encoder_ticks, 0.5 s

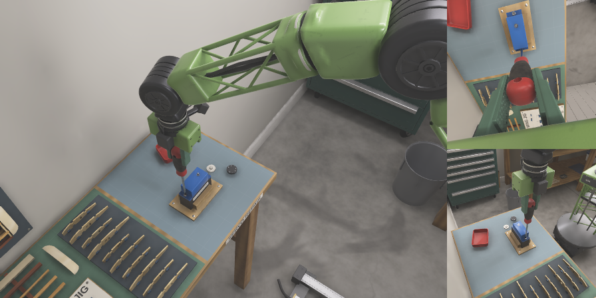R joints -2 37 86 0 57 103, 925 33 1087, 0 -1 -100, -98 19 0, 31. Torso joints 641. Base. Camera 599 541 1886, 24 -57 -79, -93 -37 -1
2022,2473,3024,2044,2695,3222,31,641,0,0,2048

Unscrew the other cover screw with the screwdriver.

2023,2473,3030,2045,2687,2911,0,641,0,0,2048
